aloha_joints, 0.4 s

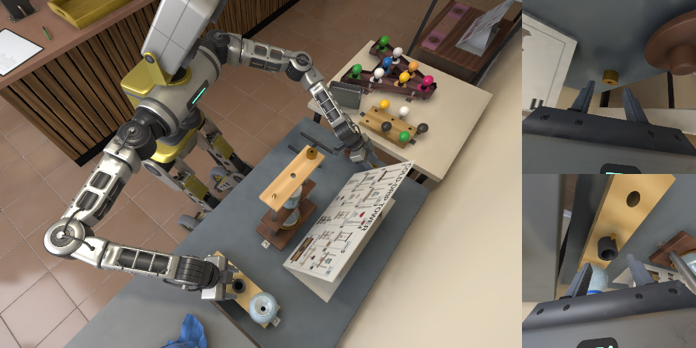R joints 80 87 -93 105 90 -53 -8, 436 -414 827, 38 18 -91, -42 91 0, 63. L joints 76 25 -102 55 45 -40 67, 703 230 760, 70 9 -71, -13 99 0, 50. Torso joints 331. Base. Camera 586 -487 1729, -23 43 -87, 90 44 -2
[1.329, 0.444, -1.775, 0.967, 0.790, -0.692, 1.163, 0.45, 1.403, 1.526, -1.622, 1.833, 1.570, -0.931, -0.143, 0.57, 0.331, 0.000, 0.000, 0.000]

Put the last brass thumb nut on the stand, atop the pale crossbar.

[1.287, 0.382, -1.766, 0.832, 0.815, -0.628, 1.112, 0.45, 1.403, 1.526, -1.622, 1.834, 1.570, -0.931, -0.143, 0.57, 0.331, 0.000, 0.000, 0.000]
